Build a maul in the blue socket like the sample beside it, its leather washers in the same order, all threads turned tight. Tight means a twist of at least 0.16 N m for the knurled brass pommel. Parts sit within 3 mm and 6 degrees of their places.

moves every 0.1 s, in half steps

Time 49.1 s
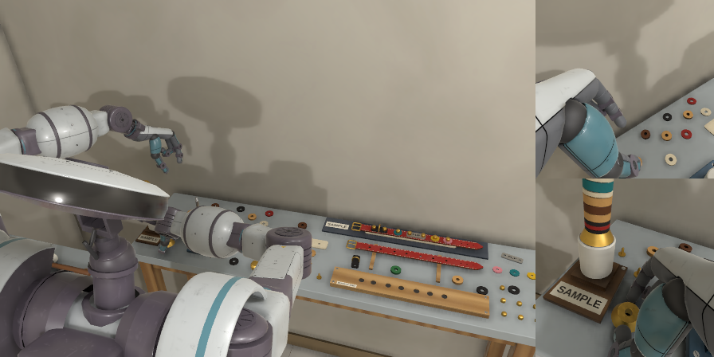C535 R387776565465593506525503597023t525528633i525587634m509556579e494703471 L398708594524596486448500414028t521476653i522408655m509446593e301640491

R500492500
R500486500i502489497m500500499
R500482500t500508497i501493498
Rt500506498i501494498
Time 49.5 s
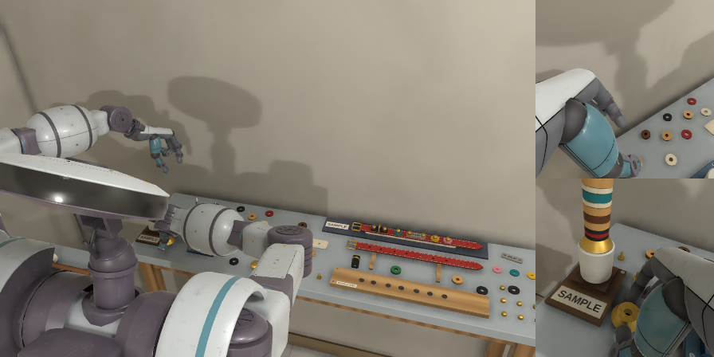C535 R387773565465593506525503597023t525528633i525587635m509556579e495702471 L398707594524596486448500414028t521476653i522408655m509446593e301640491

R499496498t500507498i501493498
Rt500508497i501492497
R500500500t500509497i501490497
Rt501511497i502489496
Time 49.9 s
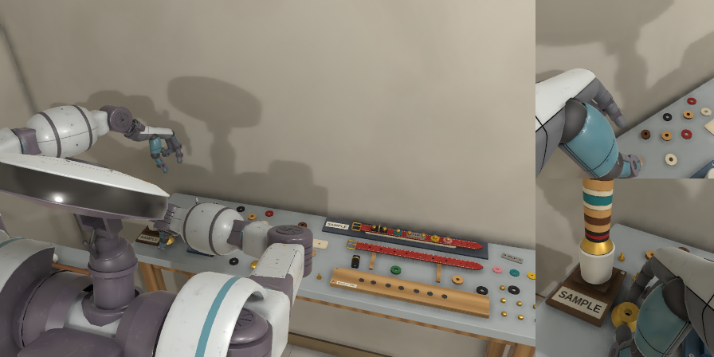C535 R387773565465593506525503597023t524528633i525587635m509556579e495702471 L398708594524596486448500414028t521476653i522408655m509446593e301640491

Rt501512496i502488495
Rt501513496i502487495
Rt501514496i502486495
R502488499e505488504
